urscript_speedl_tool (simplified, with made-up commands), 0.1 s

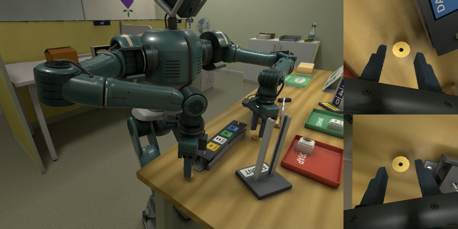R 51 394 439, 0 100 0, 23 0 97, 44. L 334 395 645, 0 100 0, -17 0 99, 44. Base. Camera 1266, 0 45 89, 100 0 0

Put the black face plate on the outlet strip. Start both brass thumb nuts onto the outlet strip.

right: speedl(in_tool([0.000, 0.001, 0.063, 0.00, 0.00, 0.00]), a=5)
right: rq_move(154)
left: speedl(in_tool([-0.001, 0.004, 0.064, 0.00, 0.00, 0.07]), a=5)
left: rq_move(152)
set_base([0.000, 0.000, 0.00])
